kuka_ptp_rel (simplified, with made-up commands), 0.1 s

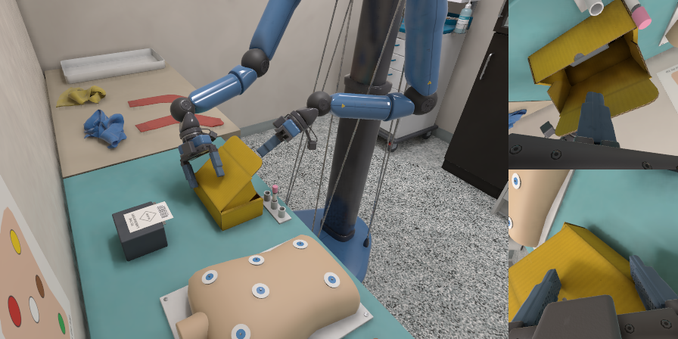R joints -7 28 55 45 -74 -33, 617 7 97, 11 70 -70, 55 -63 -54, 94. L joints -30 -22 119 -21 -43 -11, 449 63 157, 82 -19 -54, 50 71 49, 0. Torso joints 814. Base. Camera 990 728 706, -49 -64 -58, -79 61 0

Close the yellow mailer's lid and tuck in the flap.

L: PTP_REL {A1 -1.12, A2 0.64, A3 0.85, A4 0.15, A5 -2.59, A6 -3.56}
